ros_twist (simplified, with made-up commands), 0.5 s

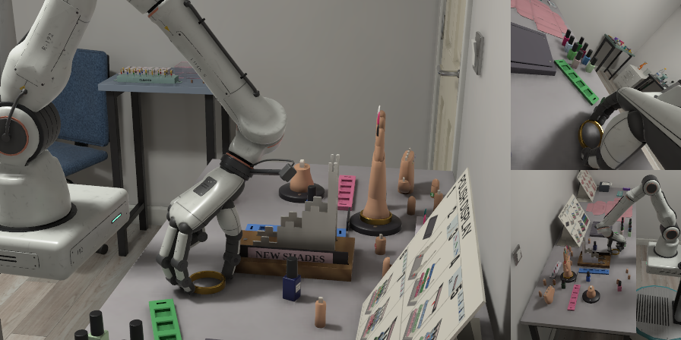R 425 -36 21, 1 0 -100, -71 -70 -1, 62, tips 21 23 177, 34 106 178, 9 107 177, -14 59 80, -31 59 72. Base. Camera 796 -1126 627, -23 91 -33, 97 24 -1

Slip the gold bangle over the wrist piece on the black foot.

twist: {linear: {x: 0.001, y: 0.013, z: 0.090}, angular: {x: 0.00, y: 0.00, z: 0.06}}
gripper: {position: 0.047}
thumb: {thumb_x: 0.000, thumb_y: 0.002, thumb_z: 0.000}
index: {index_x: 0.000, index_y: 0.000, index_z: 0.000}
middle: {middle_x: 0.000, middle_y: 0.000, middle_z: 0.000}
ring: {ring_x: 0.001, ring_y: 0.003, ring_z: -0.002}
little: {little_x: 0.000, little_y: 0.000, little_z: 0.000}
cmd_vel: {linear: {x: 0.000, y: 0.000}, angular: {z: 0.000}}
